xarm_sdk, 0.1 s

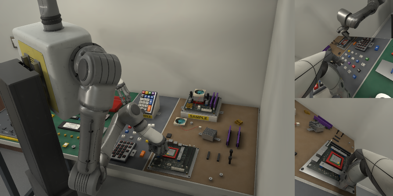R 307 -194 35, 1 -2 -100, 34 -94 2, 3, tips 18 38 122, 19 65 124, 7 49 68, -11 46 60. L 379 194 132, 0 -1 -100, -14 99 -1, 104, tips 9 10 133, 25 -112 135, 7 -113 135, -11 -113 131. Base. Camera -306 -903 880, 54 67 -51, 75 -66 -7
right.set_servo_cartesian([306.6, -194.1, 35.3, 178.8, -0.1, 20.0])
right.set_gripper_position(21)
right.move_thumb(17.6, 38.0, 122.3)
right.move_index(18.7, 64.7, 124.0)
right.move_middle(7.0, 48.8, 67.7)
right.move_ring(-10.7, 46.4, 59.8)
left.set_servo_cartesian([379.2, 193.8, 132.3, -179.7, 0.1, -172.0])
left.set_gripper_position(850)
left.move_thumb(8.8, 9.9, 133.1)
left.move_index(24.9, -112.5, 134.8)
left.move_middle(6.5, -112.6, 135.3)
left.move_ring(-11.3, -113.2, 131.3)
base.move(0.0, 0.0, 0.0)

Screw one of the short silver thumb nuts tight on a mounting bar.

right.set_servo_cartesian([307.9, -197.3, 36.9, 178.7, -0.1, 49.6])
right.set_gripper_position(26)
right.move_thumb(17.7, 38.1, 121.1)
right.move_index(18.7, 65.2, 123.0)
right.move_middle(7.0, 48.0, 68.4)
right.move_ring(-10.6, 45.5, 60.4)
left.set_servo_cartesian([377.9, 192.5, 133.0, -179.7, 0.1, -172.0])
base.move(0.1, 0.0, 0.0)
